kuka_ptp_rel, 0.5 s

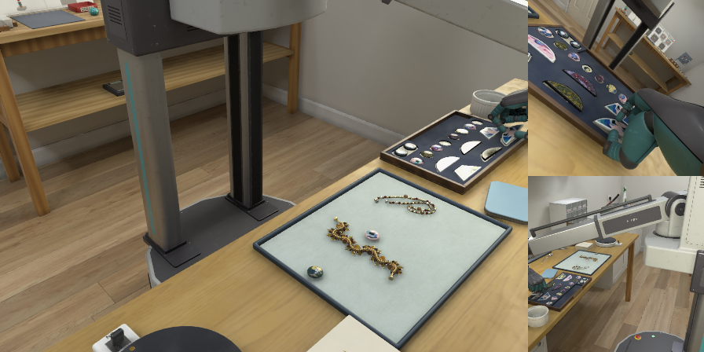R joints -26 73 288 15 -107 -156, 600 305 773, 0 1 -100, -100 -3 0, 2, tips 18 31 104, 18 64 105, 7 33 70, -8 29 64, -17 31 57. Torso joints 697. Base. Camera 895 -716 1234, -62 57 -53, 67 74 0

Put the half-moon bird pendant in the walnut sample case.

PTP_REL {A1 0.03, A2 -0.68, A3 1.7, A4 0.16, A5 0.79, A6 0.28}
GRIP(0.0)
SET_index({index_x 0.3, index_y -1.3, index_z -1.2})
